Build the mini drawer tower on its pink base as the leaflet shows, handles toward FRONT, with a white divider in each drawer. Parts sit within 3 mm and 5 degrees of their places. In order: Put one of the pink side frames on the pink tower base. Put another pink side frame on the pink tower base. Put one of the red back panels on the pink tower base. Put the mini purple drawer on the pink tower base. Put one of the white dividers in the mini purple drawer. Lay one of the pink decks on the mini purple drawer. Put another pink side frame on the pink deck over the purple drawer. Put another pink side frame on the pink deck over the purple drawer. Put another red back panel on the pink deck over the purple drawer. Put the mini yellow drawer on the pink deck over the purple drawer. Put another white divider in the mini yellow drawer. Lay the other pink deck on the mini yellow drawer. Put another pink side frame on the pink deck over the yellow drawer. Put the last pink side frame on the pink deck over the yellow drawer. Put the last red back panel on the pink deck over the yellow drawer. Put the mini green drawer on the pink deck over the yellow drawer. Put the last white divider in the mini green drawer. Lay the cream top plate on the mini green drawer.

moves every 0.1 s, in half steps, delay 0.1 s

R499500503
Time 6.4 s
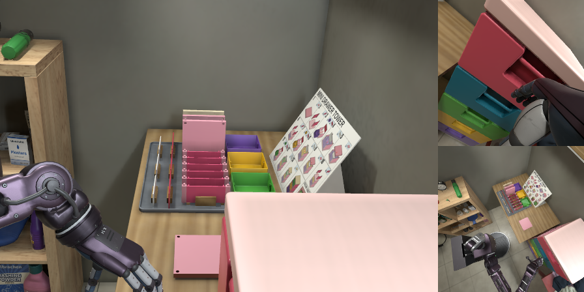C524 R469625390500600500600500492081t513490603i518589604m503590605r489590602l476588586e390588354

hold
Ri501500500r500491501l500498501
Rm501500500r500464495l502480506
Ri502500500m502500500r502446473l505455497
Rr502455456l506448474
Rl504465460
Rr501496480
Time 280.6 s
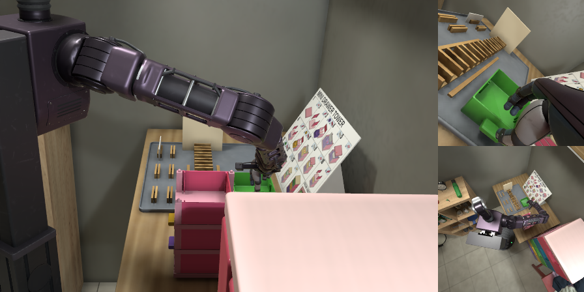C524 R535668547500599513496487599027t512519604i520559605m505559605r492534555l482533550e518586471

R498540501
R497526499
hold
hold
R498498501
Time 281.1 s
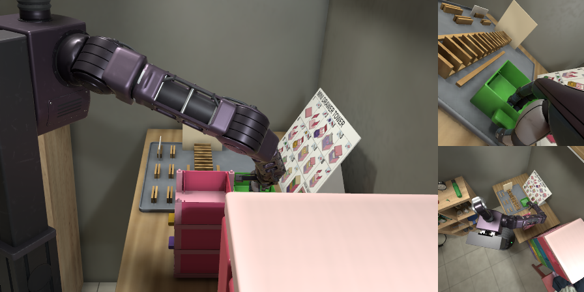C524 R535676547499599512495488599027t512519604i520559605m505559605r492534555l482533550e516593473

hold
Rt500505500i500495500m500494500
hold
Ri500494500m500494500
Ri500494500m500494500
Rt500499500i500496500m500499500
Rt501505499i499498499m500497498
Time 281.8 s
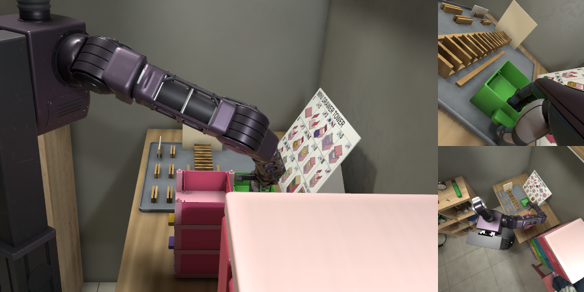C524 R535676547499599512495488599019t512522605i520553606m506553606r492534555l482533550e516593473

Rt501511497i499497498m499496497r500500498l500500498
Rt502515496i499495498m499494497
R498484501t501513496r500500497
R498458501m500493498l501500498
R498422501t501512497i499493498r500500498
R498386501t501511497r500500498l501500498
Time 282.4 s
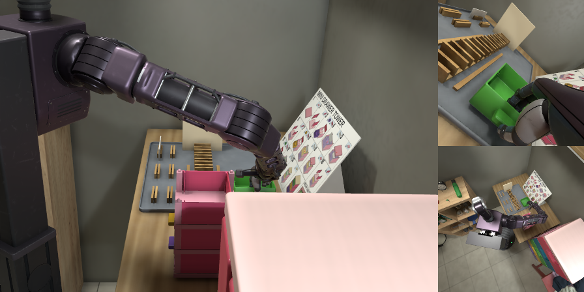C524 R535671547499599512495488599017t513525604i520554606m505554606r492534552l483533547e517590472

R496394500e509428470
R496442500r499500498l500500498
R496482500
Rr500500498
hold
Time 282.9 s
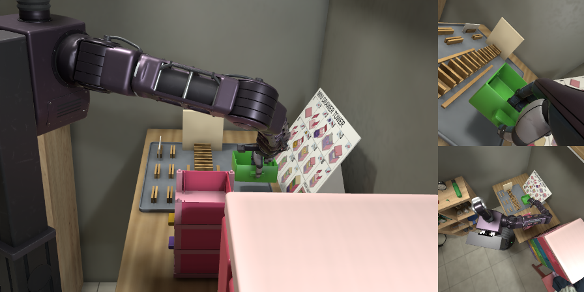C524 R535655546500599512495488599017t513524604i520554605m505554606r492534550l483533545e519577467

Rr500501498l500501499
hold
R497496503
hold
hold
hold
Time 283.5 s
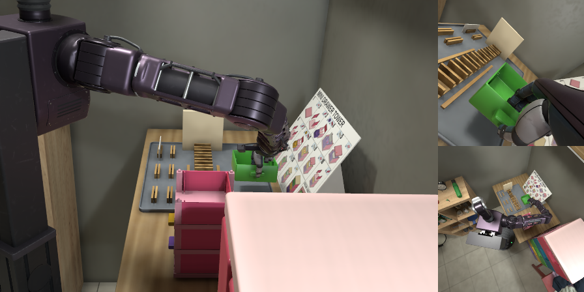C524 R535655547499599512495488599017t513524604i520554606m505554606r492535548l482534544e519577467

B500503501
B500511504
B500523509
B499535513
B498546517
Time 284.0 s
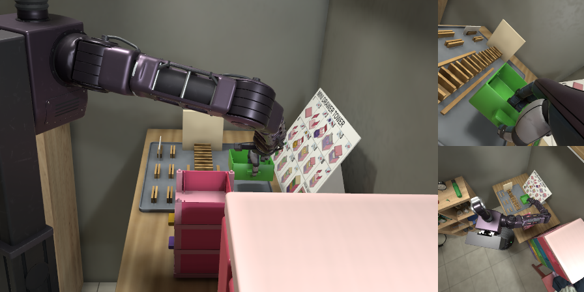C524 R531655550499599512494488599017t513524604i520554606m505554606r492535548l482534544e515577471

B498554520
B498560522
B498563523
B498565524
B498562523
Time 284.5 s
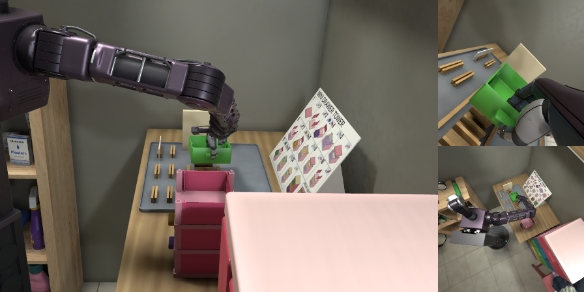C524 R500655576498599512486488598017t513524604i520554606m505554606r492535548l482534544e491577495

B498559522
B498551519
B499543516
B499534512
Rt500511497m499492496r500501499l500501499 B499522508
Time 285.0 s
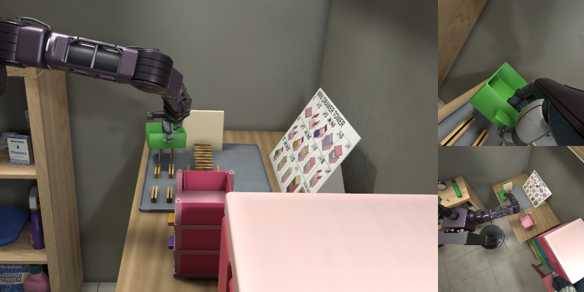C524 R466654598498599511479488597017t513524604i520554606m505554606r492535548l482534544e464577516

hold
hold
hold
hold
hold
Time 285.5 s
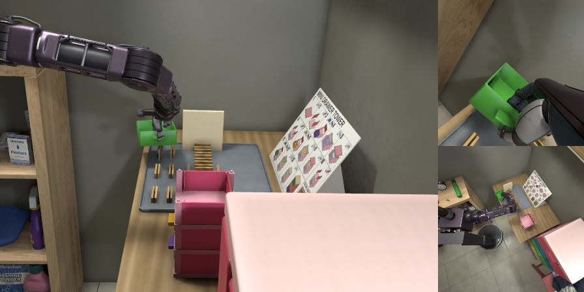C524 R461655601497599512478488597017t512524604i520554605m505553606r492535547l482535543e459577520

hold
hold
hold
R497468499
R497434497502502499500
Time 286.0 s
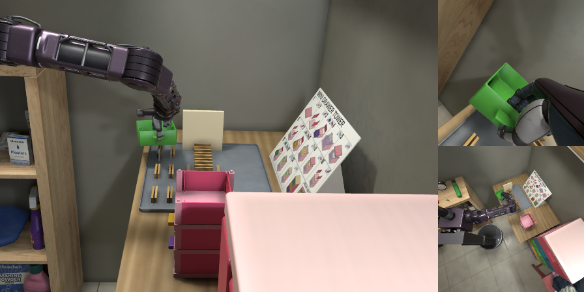C524 R461655601497599512478488597017t512524604i520554605m505553606r492535547l482535543e459577520

R499400481505508496500
R500388459506516493500
R504410427511530489500
R507446404517540484500
R509468386519548483500
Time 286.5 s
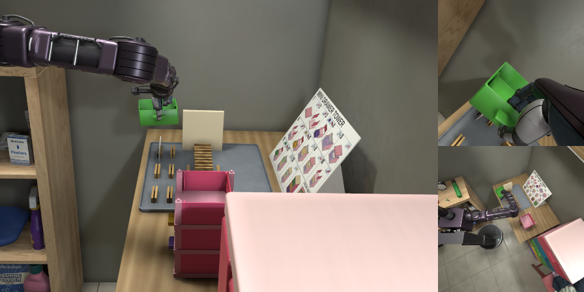C524 R462633594504599516488485598017t512524604i520553605m505553605r492535547l482535543e457569503

R509476377519552483500
R510480374517554484500e396550359
R511482372516558487500e374574371
R510486370513558490500e365568394
R514486368508558494500e365546416
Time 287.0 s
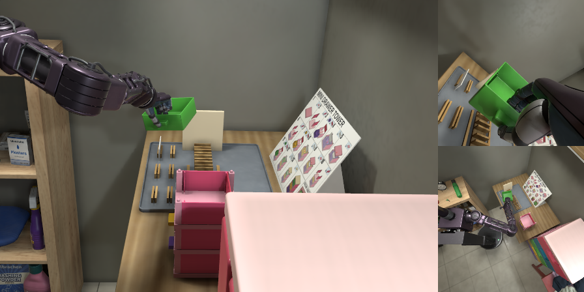C524 R466627562528593524530468590017t512524604i520553605m505553605r492535547l482535543e434576467

R518484367506560498500e377516434
R520482366505560502500e397478450
R520482366505560507500e424434463
R522482365505560511500
R522482367504560516500e488332498
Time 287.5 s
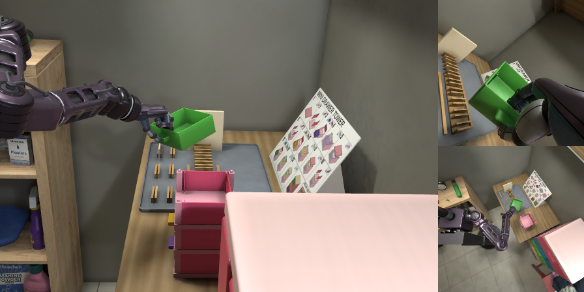C524 R471623527537592513570463561017t512524604i520553605m505553605r492535547l482535543e405576451

R524480366504558520500e519294529
R525484373505556522500e532314551
R523492380507556523500e527372554
R516504409508544518500e523432538
R508516451504524509500e517484515
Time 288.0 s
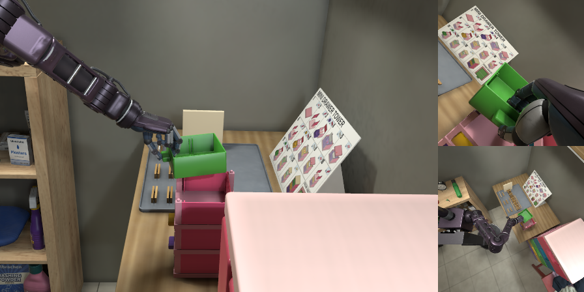C524 R476619494523597502596477517017t512524604i520553605m505553605r492535547l482535543e406536457

R501518487
R499510503
hold
hold
hold
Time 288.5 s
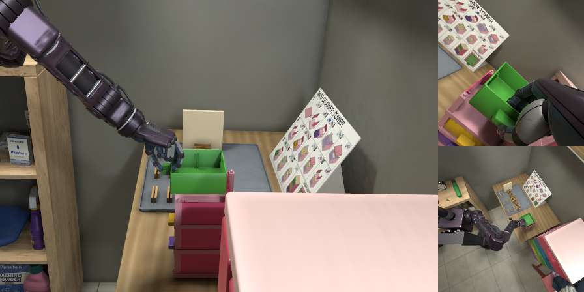C524 R477622487519598501598481506017t512524604i520553605m505553605r492535547l482535543e409534458

hold
hold
R501500502
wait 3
R500498506 B500500499
R500498511 B500500497
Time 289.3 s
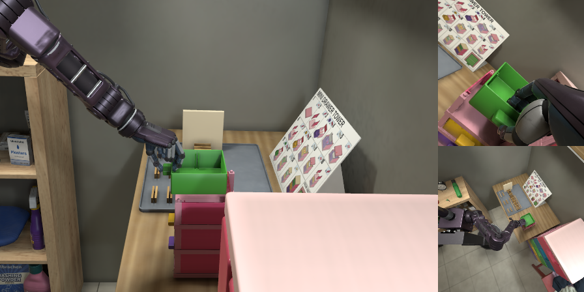C524 R478623487519598501598481506017t512524604i520553605m505553605r492535547l482535543e409535458

R502498516500498500500 B500500494
R504498524500494500500 B500500490
R506500530500494500500 B500500487
R507500536500492500500 B500500484
R508498540499492498500 B500500481
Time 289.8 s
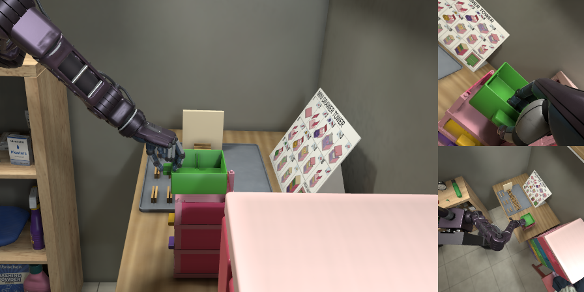C524 R478623487519598501598481506017t512524604i520553605m505553605r492535547l482535543e410535457

R510498544499492498500 B500500480
R509498548500492500500 B500500479
R509498548500490500500 B500500478
R511498547499490498500 B500500478
R509498548499490498500 B500500479
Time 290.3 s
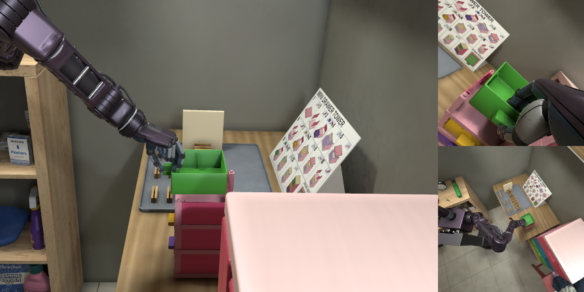C524 R478623487519598501598481506017t512524604i520553605m505553605r492535547l482535543e411535455

R508498544500492500500 B500500480
R509498542502492499500 B500500481
R507498538502492499500 B500500483
R508498534500494500500 B500500485
R505498526500496500500 B500500488
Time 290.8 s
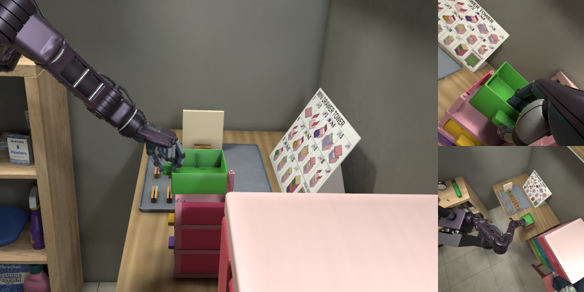C524 R478623487519598501598481506017t512524604i520553605m505553605r492535547l482535543e412536451

R504500520499496498500e516498508 B500500492
R501498513e511498506 B500500495
R501498508e505500502
R500498504
hold
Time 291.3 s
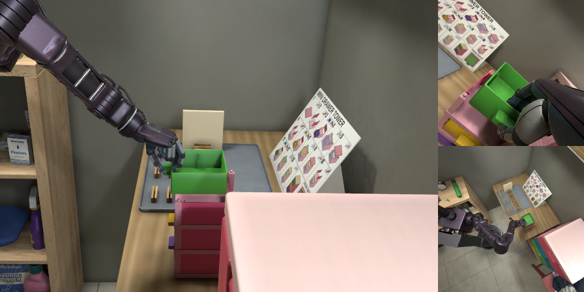C524 R478623487519598501598480506017t512524604i520553605m505553605r492535547l482535543e414536451

R499498503500500500500
hold
hold
R500500506504502500500
R501504508509504501500
R500506506512502502500
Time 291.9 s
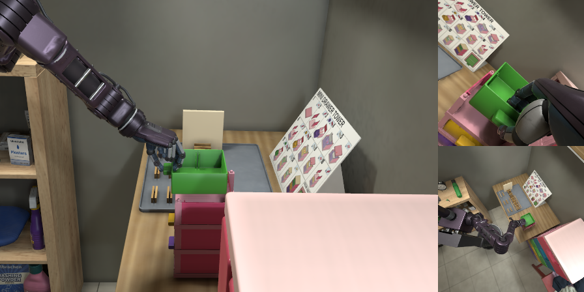C524 R478623488519598502598481505017t512524604i520553605m505553605r492535547l482535543e414536451

R499506503513500501500
R498508501
R498512501
R500510500497500499500
R499508498496500500500
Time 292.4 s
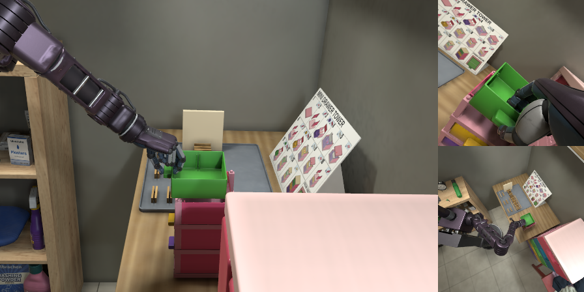C524 R478625488518598510598481503017t512524604i520553605m505553605r492535547l482535543e413540449

R498506501491500499500
R498508505488502498500
R499508509488502498500
R499508509491500499500
R499504507
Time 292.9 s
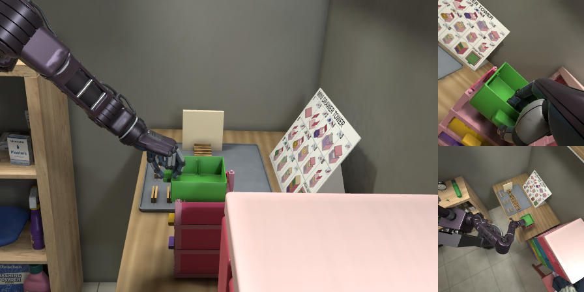C524 R478628488519598503598481503017t512524604i520553605m505553605r492535547l482535543e416541450

hold
hold
R499508503t501511498i499492498m501493497r500501500
R501518502
R503530503
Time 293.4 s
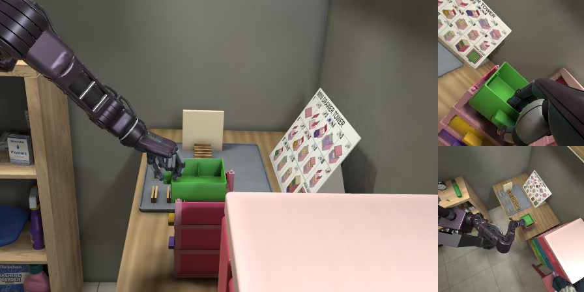C524 R478629488519598501598481504017t512524604i520553605m505553605r492536547l482535543e417541450

R503536503
R503534503
R507528501
R508520503t502512496i499494497
R506514504
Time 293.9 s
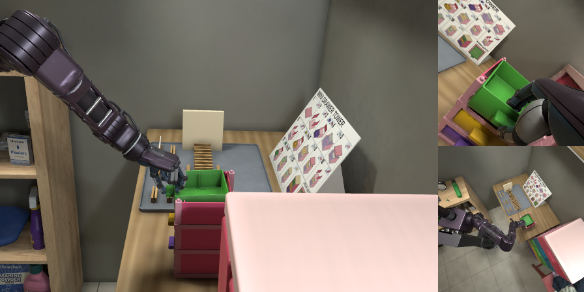C524 R479638488519598501598481504017t511523605i520552605m506553605r492536547l482535543e421548450

R503508503
R501506502
hold
hold
hold
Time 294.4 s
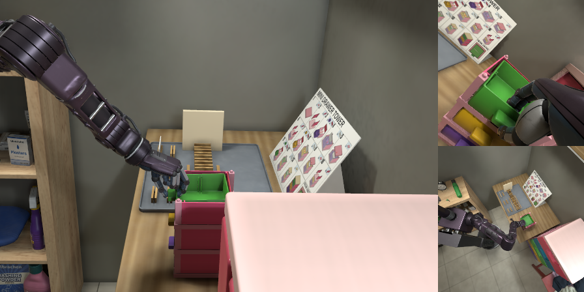C524 R480640488519598501598481504017t512524604i520553605m506553605r492536547l482535543e423550451

R499496503501504502500t503512497
R500494500500508504500
R501496502499508503500
R499500503
hold
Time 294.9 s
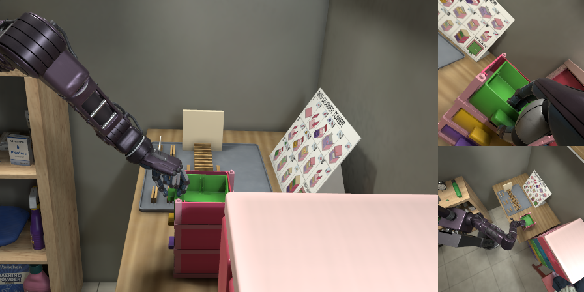C524 R480639488517599500599483500017t513523604i520553605m506553605r492536547l482535543e423549452

hold
hold
Rt501506499i499497499m499497499
R499496503t501500500i500499500m500499500
R499490503t500498500i500502500m500502500
R499482503t500496500i500504500m501504500
